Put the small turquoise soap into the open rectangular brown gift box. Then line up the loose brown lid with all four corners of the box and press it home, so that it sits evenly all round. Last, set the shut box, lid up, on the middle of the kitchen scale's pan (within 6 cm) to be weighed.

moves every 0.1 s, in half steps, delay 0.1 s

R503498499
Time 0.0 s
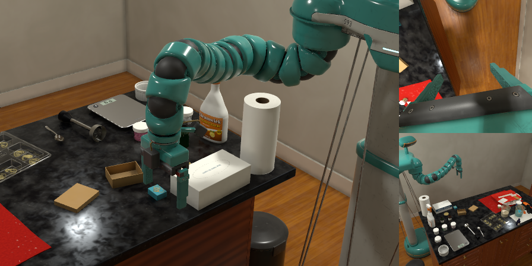C529 R486699540500600500565500424110e505641591

R503492499
R503480499e498482499
R503462499e498464499
R504448500e498452499
R504444500e498448499
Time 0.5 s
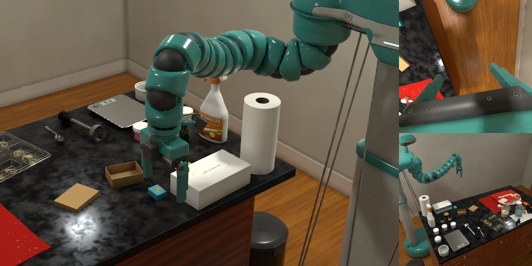C529 R486693540500600500565500424110e505637591

R503444499e497448498
R503448499e497450498
R503458499e498458499
R503474499e499466502
R504488500e499484497
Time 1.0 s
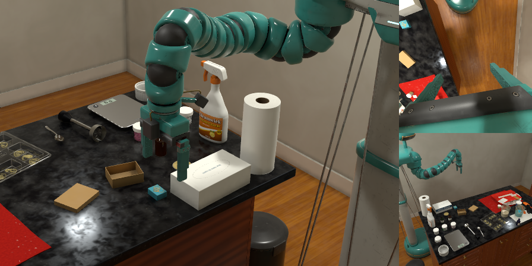C529 R486681540500600500565500424110e505624591

R504496500
hold
hold
hold
R492506502501500498463
R476518509504500498500e483510497
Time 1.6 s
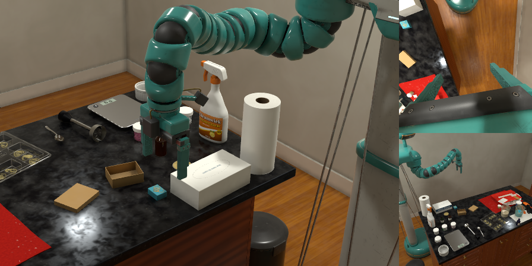C529 R486680540500600500565500424110e505623591

R457534523507500493500
R448550538510500487500
R454558566514502485500
R468560589516500482500
R487560605517500480500
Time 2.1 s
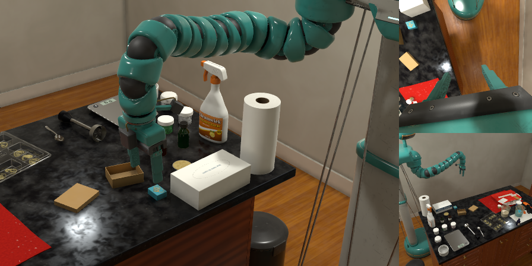C529 R475691549509599507564500424073e497626592

R498558609517500480500
R502556610519500481500
R505554609520502479500
R508554609518502478500
R509554610517500480500
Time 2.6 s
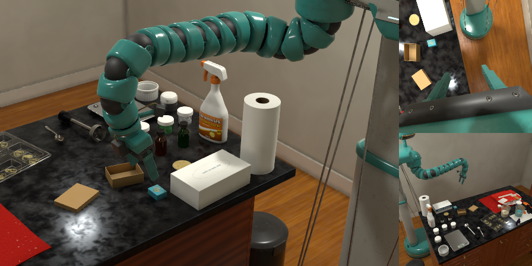C529 R473707577528593523564500423073e489635604

R508554609515500483500
R508556609514500485500
R501558604512500489500
R496564601509500494500
R493568595
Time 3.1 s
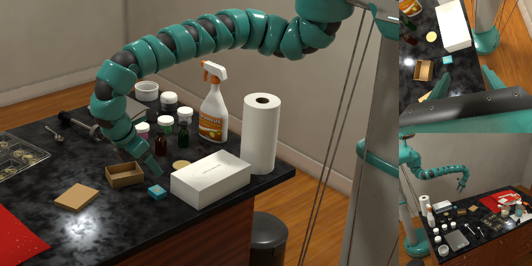C529 R474725609543583535564499423073e483644617

R494572593
R500570580
R511566566
R514554542e496520510
R511540524e494516499
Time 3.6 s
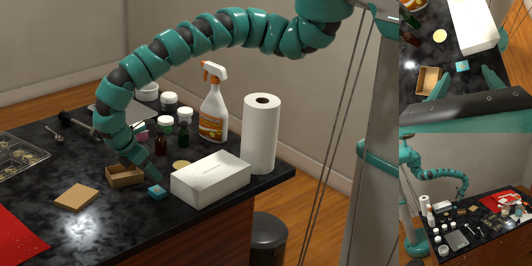C529 R474744630544583535563500423073e481652626

R508522510
R506512506
R503504502500500500500
R503500499
hold
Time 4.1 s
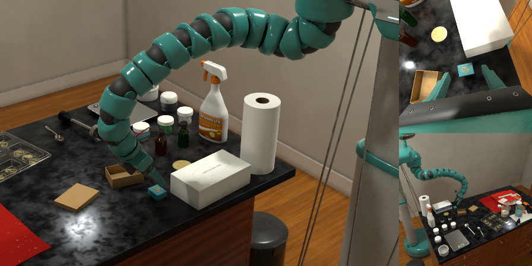C529 R475749633543583535563500423073e481654626

hold
hold
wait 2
R506496499
hold
hold
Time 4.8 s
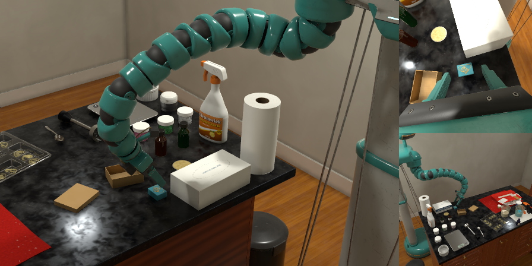C529 R475749632543583535563500423073e481654626

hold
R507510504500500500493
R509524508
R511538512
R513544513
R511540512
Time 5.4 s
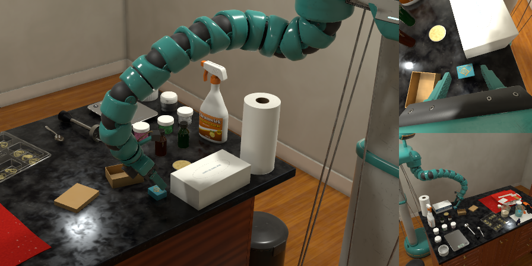C529 R476753634544582536563500423066e480657626

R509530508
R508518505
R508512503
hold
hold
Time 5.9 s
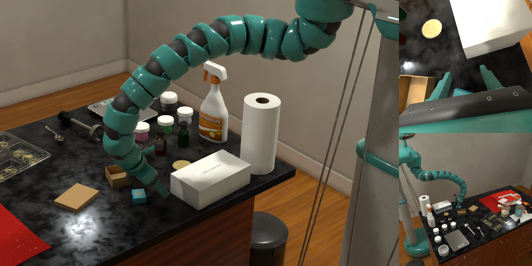C529 R478762636544583535563500423066e480663627

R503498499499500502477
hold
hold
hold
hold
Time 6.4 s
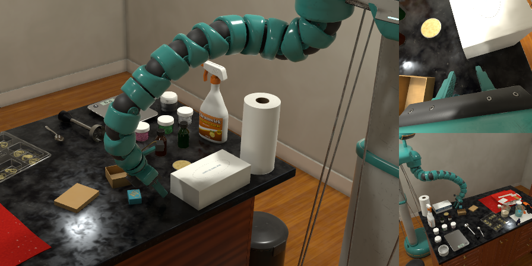C529 R478762636543583535563500423043e480663627

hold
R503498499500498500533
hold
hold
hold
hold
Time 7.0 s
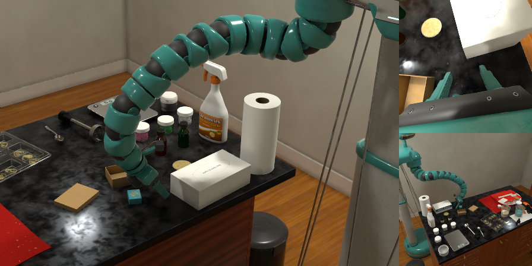C529 R478762636543583535564500423076e480663627

hold
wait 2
R501486498
R498474496
R493460493
R492452490
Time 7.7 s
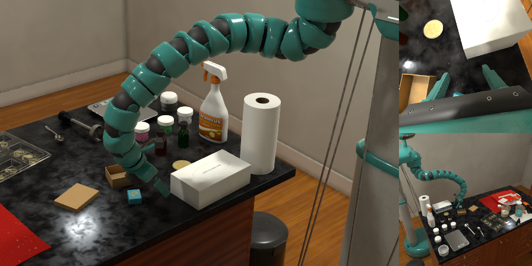C529 R478758635543583535564499423076e480661627

R494456491
R499470494
R499480497
R501486498
R501492498
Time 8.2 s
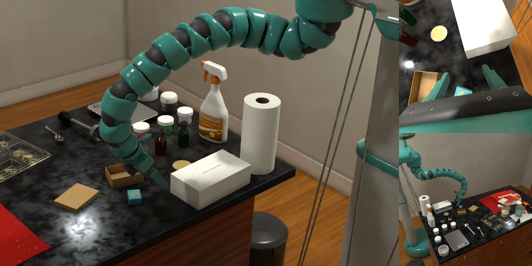C529 R476750634543583535564500423076e481653625

hold
hold
hold
R492496497499508502496
R478496493497518505500e484510530
R467498489494530510500e484518552
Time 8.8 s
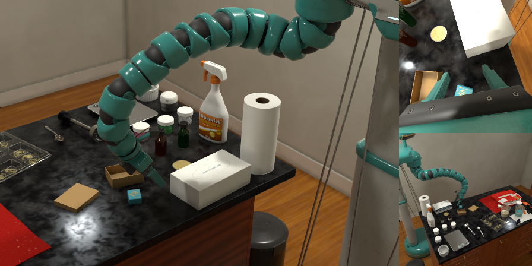C529 R474749633544583533561500421076e480653626

R462498486492540514500e485520559
R464498487492544514500e483510550
R462498486493542515500e482502536
R469498490495534511500
R478498491497522508500
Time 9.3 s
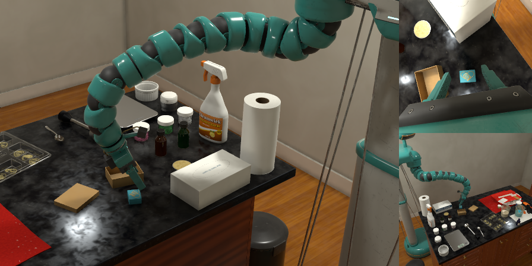C529 R463749630542590513530500405072e476655637

R484498495499514506500
R492498495500508504500
R497496498
hold
R503498499
